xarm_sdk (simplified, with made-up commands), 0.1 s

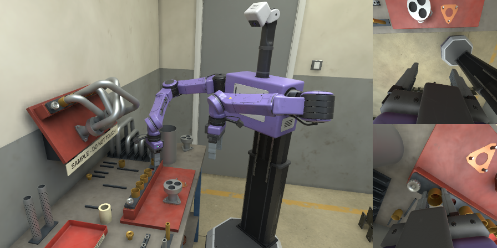R 509 -247 888, 1 0 -100, 6 100 0, 34. L 404 71 1051, 0 0 -100, -87 -50 0, 81. Base. Camera 1061 717 1523, -57 -74 -36, -79 61 2
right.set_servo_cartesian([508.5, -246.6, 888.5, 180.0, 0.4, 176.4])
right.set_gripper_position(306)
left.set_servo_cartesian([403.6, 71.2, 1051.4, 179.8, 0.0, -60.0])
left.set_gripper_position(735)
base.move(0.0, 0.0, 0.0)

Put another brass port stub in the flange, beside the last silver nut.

right.set_servo_cartesian([507.7, -246.5, 888.3, 180.0, 0.4, 176.4])
right.set_gripper_position(432)
left.set_servo_cartesian([403.8, 71.2, 1051.4, 179.8, 0.0, -60.0])
